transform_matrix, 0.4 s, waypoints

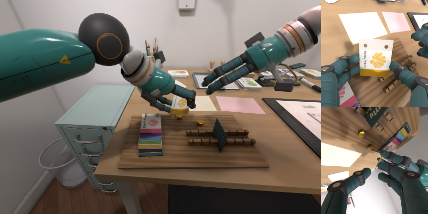R 502 -137 133, 26 67 -69, -69 63 35, 12, tips 0 -15 145, 12 14 147, -12 14 146. L 502 -58 77, 34 -58 -74, -51 -77 38, 55, tips 0 37 145, 12 -35 147, -12 -35 147. Base. Head -1 35. Camera 195 -2 285, 82 -1 -57, -2 -100 0
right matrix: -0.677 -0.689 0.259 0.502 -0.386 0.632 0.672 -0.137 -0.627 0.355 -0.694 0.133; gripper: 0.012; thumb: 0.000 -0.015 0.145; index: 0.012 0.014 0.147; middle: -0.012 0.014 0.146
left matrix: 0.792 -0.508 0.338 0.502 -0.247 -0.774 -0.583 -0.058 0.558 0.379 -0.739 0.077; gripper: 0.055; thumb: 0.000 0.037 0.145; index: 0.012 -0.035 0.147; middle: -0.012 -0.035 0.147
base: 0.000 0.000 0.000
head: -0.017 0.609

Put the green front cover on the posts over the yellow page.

right matrix: -0.071 -0.978 0.194 0.469 -0.849 0.162 0.503 -0.145 -0.523 -0.129 -0.842 0.130; gripper: 0.013; index: 0.012 0.015 0.147; middle: -0.012 0.015 0.146
left matrix: 0.949 -0.243 0.203 0.482 -0.180 -0.941 -0.286 -0.015 0.261 0.234 -0.937 0.071; gripper: 0.040; thumb: 0.000 0.033 0.145; index: 0.012 -0.032 0.147; middle: -0.012 -0.032 0.146
